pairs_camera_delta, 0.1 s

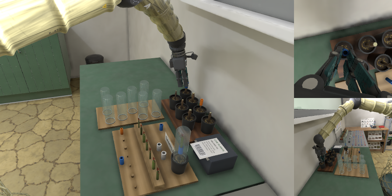R 186 -81 1050, 22 84 50, -25 54 -80, 15. Base. Camera 644, 1 -83 -55

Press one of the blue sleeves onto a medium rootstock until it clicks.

position x=+0 y=+17 z=+11 rotation rx=+0.1 ry=-1.1 rz=+1.1 grip=-15 | base forward=+0 left=+0 turn_left=+0.0
